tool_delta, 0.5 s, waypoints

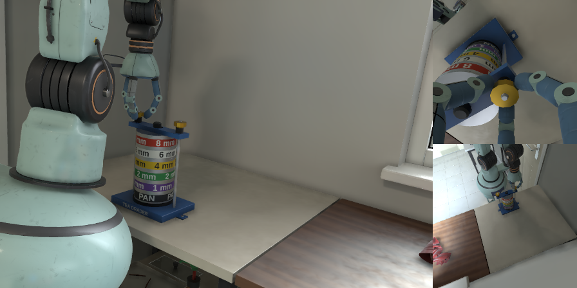R -181 186 1042, 0 100 1, 20 -1 98, 26, tips 0 -21 146, 19 10 147, -17 12 147. Base. Camera 1168, 2 23 97, 100 -10 0

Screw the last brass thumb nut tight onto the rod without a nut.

R500500500500500625481t500514494i481492490m515486490 B499500500
